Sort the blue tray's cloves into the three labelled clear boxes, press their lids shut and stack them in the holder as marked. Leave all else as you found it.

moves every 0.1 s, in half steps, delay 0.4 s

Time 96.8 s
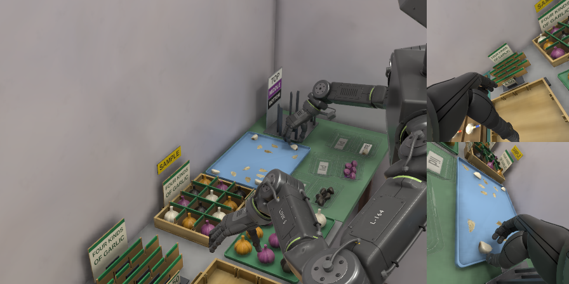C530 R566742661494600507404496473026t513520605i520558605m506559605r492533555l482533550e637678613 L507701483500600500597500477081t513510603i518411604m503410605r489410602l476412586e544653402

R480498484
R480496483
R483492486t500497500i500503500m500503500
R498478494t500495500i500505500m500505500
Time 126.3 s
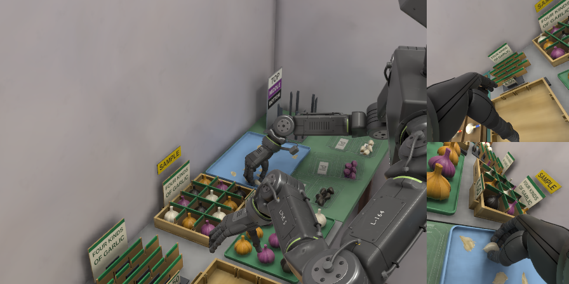C530 R529747609496600498408495462013t512525605i520551605m505549606r492534556l482533550e622691602 L508702482500600500597500477081t513510603i518411604m503410605r489410602l476412586e544653402

R522456510502516499500m500498499l500500498e532496504
R542446521502522499500r500500498l500500498
R572460537500526500500
R597478550499524498500
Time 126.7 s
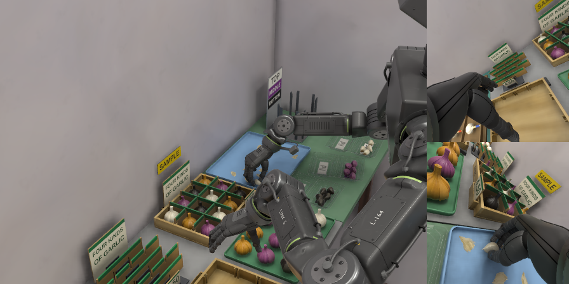C530 R529746609496600498407496463011t512526605i520550605m505549605r492534554l482533549e622691602 L507702482500600500597500477081t513510603i518411604m503410605r489410602l476412586e544653402

R611492557499524498500
R615498562499524498500r500501499l500501499
R617500561501524497500
R617500561501522497500e586472478
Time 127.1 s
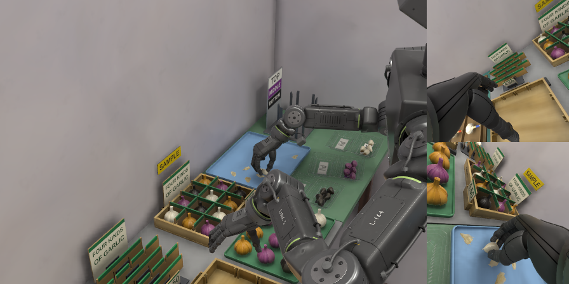C530 R537739613496600499403496475011t512526605i520551605m505549605r492533552l482533547e630690603 L507702482500600500597500477081t513510603i518411604m503410605r489410602l476412586e544653402

R617500561501522497500
R617500561499524498500
R617500561501524497500
R617500561501524497500
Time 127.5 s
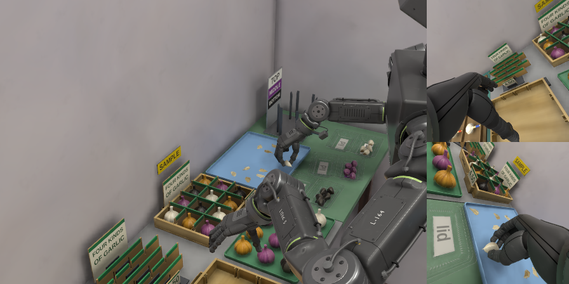C530 R557738624497600499401497489011t512526605i520551605m505549605r492534551l482534546e648684602 L508701482500600500597500477081t513510603i518411604m503410605r489410602l476412586e544653402

R617500561501524497500
R617500561501524497500
R619502560501524497500
R619500560502524499500
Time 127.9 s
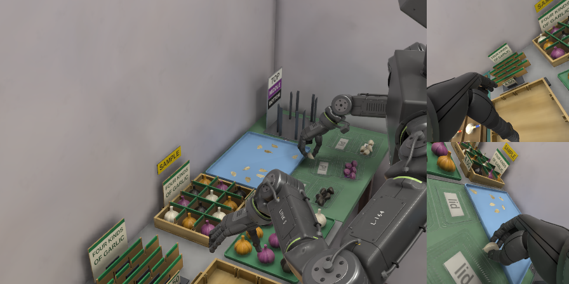C530 R577738634498600499400498503011t512526605i520550605m505549605r492534551l482534546e661679597 L508701482500600500597500477081t513510603i518411604m503410605r489410602l476412586e544653402

R616500559500522500500
R616500559499522498500
R616500559501524497500
R614504558501524497500
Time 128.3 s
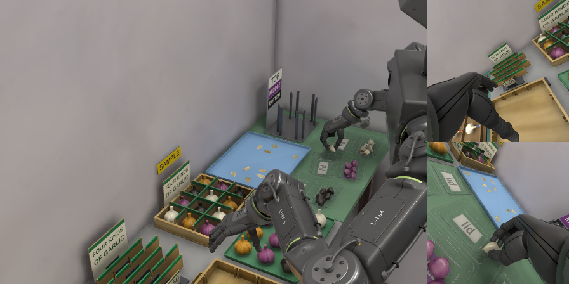C530 R598738645498600500402498518011t512526605i520550605m505549605r492534551l482534546e670675592 L508701482500600500597500477081t513510603i518411604m503410605r489410602l476412586e544653402

R597516550501526497500
R575528538499526498500t501504499i499498500
R544536522501522497500t500501500i500499500m500499500
R522536510501518497500t500499500i500501500m500501500
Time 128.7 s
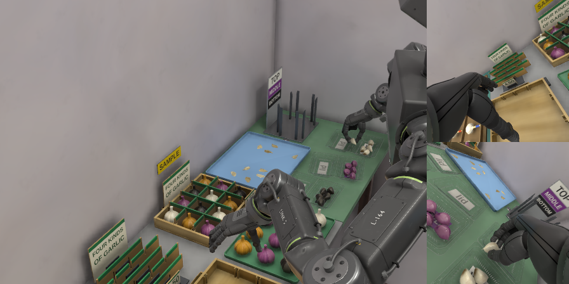C530 R618738656499600500405499531011t512526605i520550605m505549605r492534551l482534546e674673589 L508701482500600500597500477081t513510603i518411604m503410605r489410602l476412586e544653402

R507524501t500499500m500502500
R502512499t500498500i500502500m500503500
Rt500497500i500503500m500503500
Rt500495500i500505500m500507500r500500501l500500501
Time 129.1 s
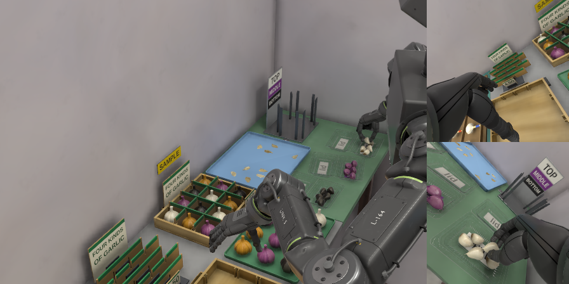C530 R630743662500600500410500545012t512525605i520551606m505549605r492534551l482534546e673674588 L508701482500600500597500477081t513510603i518411604m503410605r489410602l476412586e544653402

Rt500497500r500500502
Rr500500503
Rr500500502l500500501
R499492498r500500502l500500501
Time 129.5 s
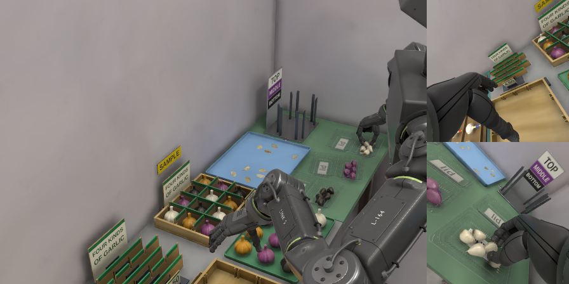C530 R631745662500600500412500547019t512522605i520554606m505553605r492534551l482534546e673675588 L508701482500600500597500477081t513510603i518411604m503410605r489410602l476412586e544653402

R501484497l500500501
R502470499t500501500r500500502l501499502
R502458499l501499502
R500456500
